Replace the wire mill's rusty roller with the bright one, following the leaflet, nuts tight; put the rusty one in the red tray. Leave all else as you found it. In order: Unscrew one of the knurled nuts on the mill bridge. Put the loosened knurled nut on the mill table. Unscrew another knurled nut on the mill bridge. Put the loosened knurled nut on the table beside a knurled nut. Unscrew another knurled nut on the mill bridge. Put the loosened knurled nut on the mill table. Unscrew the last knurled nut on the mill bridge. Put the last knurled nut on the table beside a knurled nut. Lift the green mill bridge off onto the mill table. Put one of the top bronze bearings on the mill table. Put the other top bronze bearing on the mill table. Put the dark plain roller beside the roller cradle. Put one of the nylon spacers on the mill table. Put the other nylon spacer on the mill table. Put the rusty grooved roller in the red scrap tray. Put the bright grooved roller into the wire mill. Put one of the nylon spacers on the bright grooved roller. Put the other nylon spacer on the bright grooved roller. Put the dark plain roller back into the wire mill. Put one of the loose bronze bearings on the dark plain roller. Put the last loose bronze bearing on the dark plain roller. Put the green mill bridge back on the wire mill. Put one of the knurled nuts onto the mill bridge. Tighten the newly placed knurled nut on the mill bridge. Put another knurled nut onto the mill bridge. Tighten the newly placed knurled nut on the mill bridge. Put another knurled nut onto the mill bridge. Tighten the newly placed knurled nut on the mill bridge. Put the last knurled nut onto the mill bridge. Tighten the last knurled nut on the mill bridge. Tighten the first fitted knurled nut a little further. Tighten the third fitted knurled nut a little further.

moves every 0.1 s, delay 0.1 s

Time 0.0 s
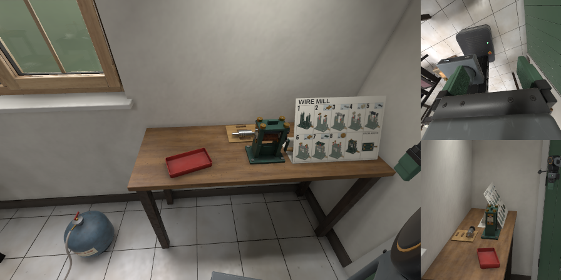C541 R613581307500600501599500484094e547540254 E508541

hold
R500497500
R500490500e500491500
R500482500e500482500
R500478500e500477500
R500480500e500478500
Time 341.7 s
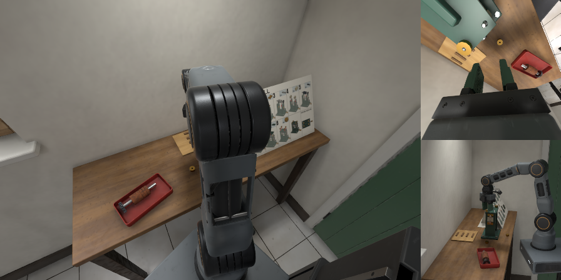C546 R482617370501600500497500400034e498539292 E455546

R489528491500453501500
R490529492500453501500
R491530493500453500500
R492530493500453500500
R493530494499453500500
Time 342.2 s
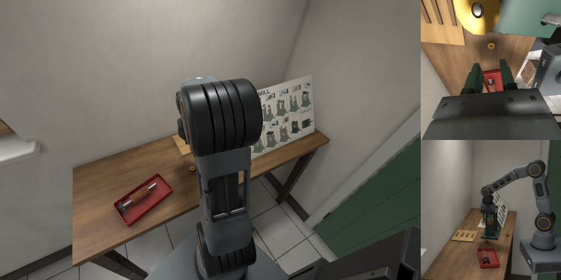C546 R477633366500600500574500433034e496540295 E455546

R494530496499453500500
R495531497500453501500
R497531497500454501500
R498529497500456500500
R498526499500461500500
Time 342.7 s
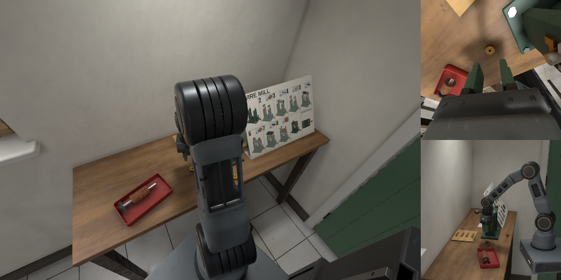C546 R474649364500600500599500512034e493542303 E455546

R499518499500472500500
R500508500500487500500
hold
hold
R500512500
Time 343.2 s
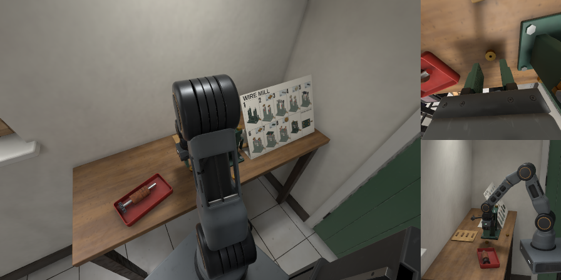C546 R474656364501600500590500544034e491545307 E455546

R500524500500500501500
R499526500
R500520500
R500517499
R500515500
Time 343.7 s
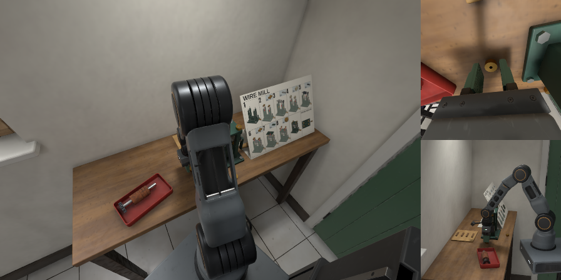C546 R474666364500600500590500544034e489548314 E455546

R500509500
hold
hold
R500499500500500500466
R500500500
hold
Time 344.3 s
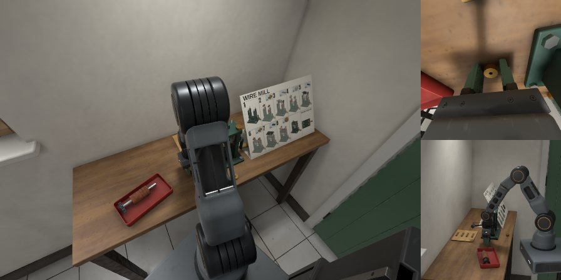C546 R474669364500600500590500544034e489550317 E455546

hold
hold
hold
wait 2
R500489500
R500477500500498500500
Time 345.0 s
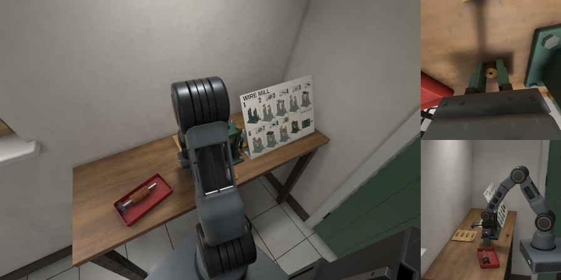C546 R474669364500600500590500544023e489550317 E455546

R500466500500485500500
R501460500500471500500
R502454500500461500500
R503450501500457500500
R505448502500456500500
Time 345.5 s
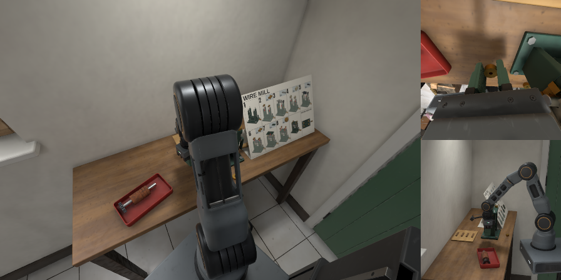C546 R474651364500600500568500573023e492543304 E455546

R508448502499456499500
R511449502499455499500
R514450503500455500500
R520453504500456500500
R527458506499456500500
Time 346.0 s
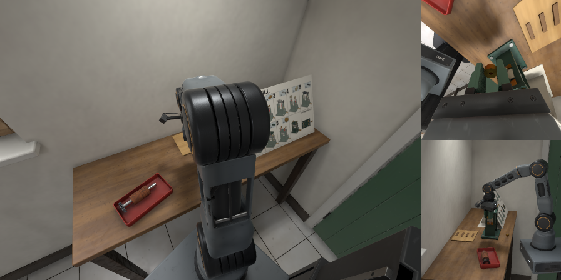C546 R479623365500600500493500600023e498538289 E455546

R536472508499455500500
R542488509500456500500
R535506507500463500500
R523516505500472499500
R511514502500484499500
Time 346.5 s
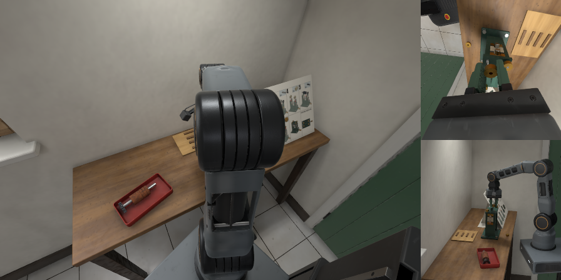C546 R496612368499600500425500566023e500538287 E455546

hold
hold
R500500501500500500500
hold
R500500500
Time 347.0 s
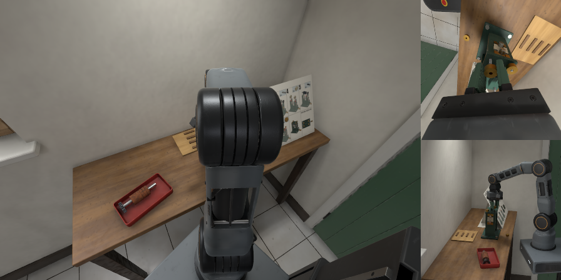C546 R499615369500600500416500555023e501538288 E455546

hold
R500503499
R501506499
R501508500
R501508500
R500505500
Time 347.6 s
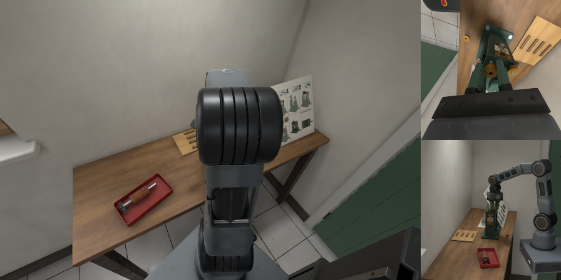C546 R500618368500600500416500555023e501538289 E455546

hold
hold
R500505500
R500509500500504500500
R500507500500523500500
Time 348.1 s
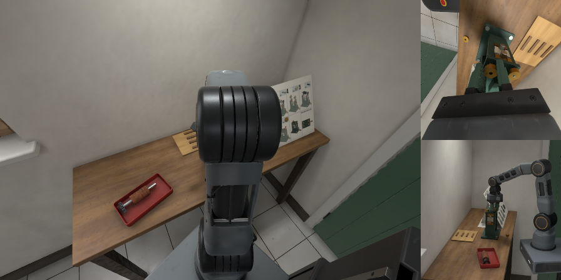C546 R500620368500600500417500555023e501538290 E455546

R500503500500544500500
R500502500500555500500
R500502500500557500500
R500502500500557500500
R500502500500558500500
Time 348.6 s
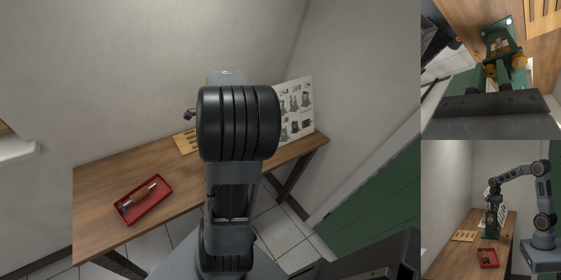C546 R500621368500600500485500599023e501538290 E455546

R500502500500558500500
R500502500500558499500
R500502500500557499500
R500502500500557500500
R500502500500558500500
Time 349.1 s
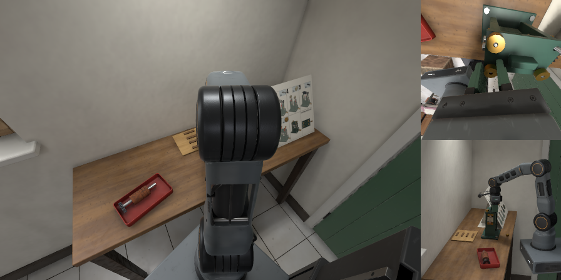C546 R500621368500600500578500562023e501538290 E455546

R500502500500558499500
R500502500500557499500
R500502500500557499500
R500502500500558500500
R500502500500558500500
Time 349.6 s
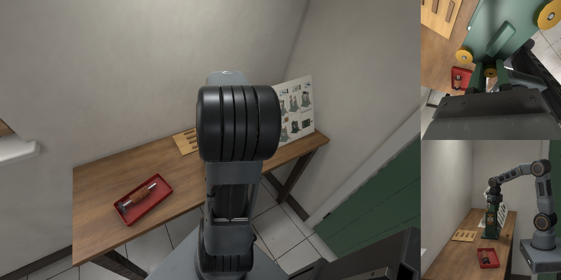C546 R500621368500600500593500464023e501538290 E455546

R500502500500558499500
R500502500500557499500
R500502500500557499500
R500502500500558500500
R500502500500558500500
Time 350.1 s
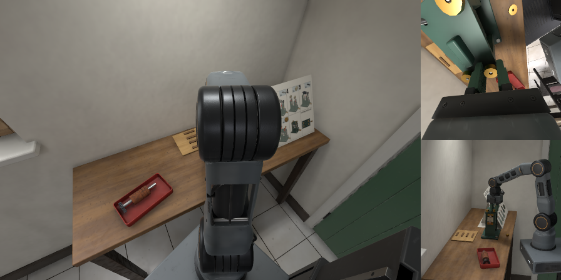C546 R500621368500600500515500401023e501538290 E455546

R500502500500557500500
R500502500500557500500
R500502500500555499510
R500502500500540499500
R500502500500523500500
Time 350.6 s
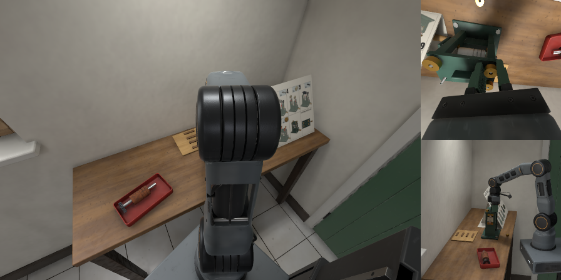C546 R500621368500600500424500434023e501538290 E455546

R500502500500511500500
hold
hold
hold
hold
R500500500500477500500
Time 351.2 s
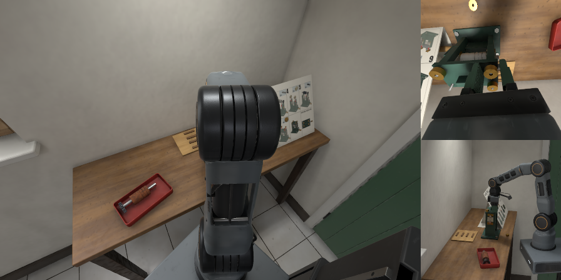C546 R500622368500600500416500446033e501538290 E455546

R500500500500453500500
R500500500500444500500
R500500500500443500500
R500500500499443500500
R500500500499443500500
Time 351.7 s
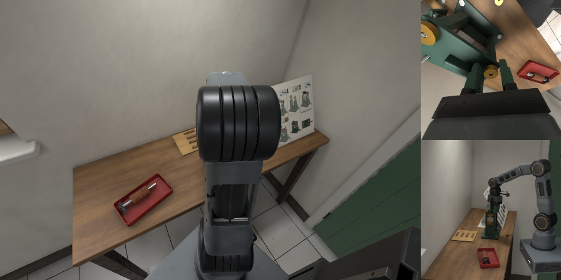C546 R500622368500600500486500401033e501538290 E455546

R500500500500443501500
R500500500500443501500
R500500500500444500500
R500500500500444500500
R500500500500443500500
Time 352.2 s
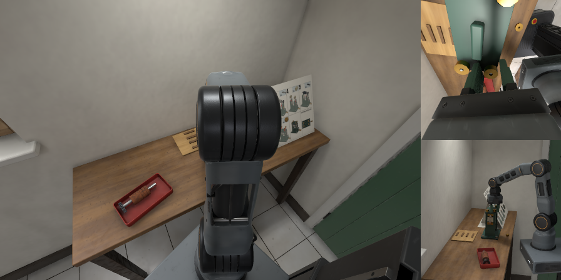C546 R500622368500600500578500438033e501538290 E455546

R500500500500443500500
R500500500500443500500
R500500500499443500500
R500500500499443500500
R500500500500443500500
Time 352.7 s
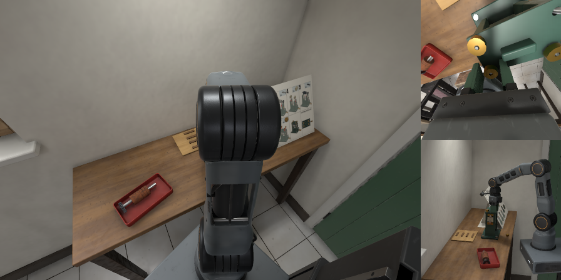C546 R500622368500600500593500537033e501538290 E455546

R500500500500443500500
R500500500500443500500
R500500500500443500500
R500500500500443500500
R500500500500444500500
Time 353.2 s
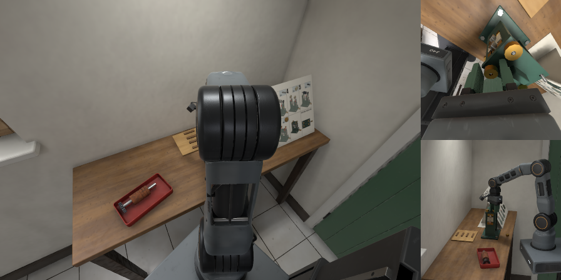C546 R500622368500600500514500599033e501538290 E455546

R500500500500444500500
R500500500500443500500
R500500500499446500467
R500500500499460500500
R500500500500477500500
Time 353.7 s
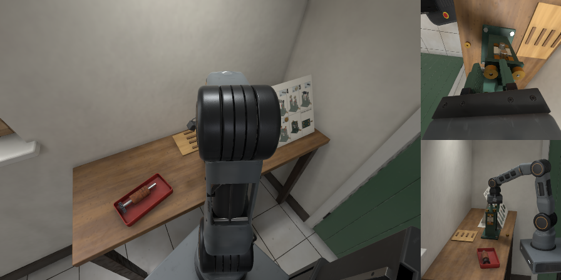C546 R500622368500600500424500566033e501538290 E455546

R500500500500490500500
hold
hold
hold
hold
R500500500500524500500
